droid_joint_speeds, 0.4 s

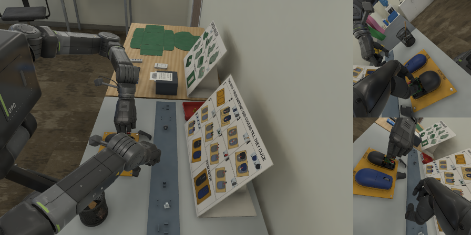R joints 89 50 -92 106 94 -48 -15, 467 -115 878, 0 0 -100, 38 93 0, 13, tips 17 27 107, 17 67 107, 6 43 74, -10 41 65, -21 39 59. L joints 73 44 -77 116 89 -59 -24, 377 55 860, 0 -2 -100, -1 100 -2, 1, tips 15 -34 124, 16 -57 125, 7 -44 63, -10 -41 57, -22 -41 52. Torso joints 249. Base. Camera 525 -576 1493, 6 76 -65, 100 -2 7

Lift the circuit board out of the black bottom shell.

[0.00, 0.00, 0.00, 0.00, 0.00, 0.00, 0.00, 0.86, 0.000, 0.000, 0.000, 0.000, 0.000, 0.000, 0.000, 0.000, 0.000, 0.000, 0.000, 0.000, 0.000, 0.000, 0.000, -0.01, 0.27, 0.12, -0.14, 0.12, -0.01, -0.06, 1.00, 0.000, 0.000, 0.000, 0.000, 0.000, 0.000, 0.000, -0.003, -0.001, 0.000, 0.000, 0.000, -0.001, -0.004, -0.004, 0.000, 0.000, 0.000, 0.000]
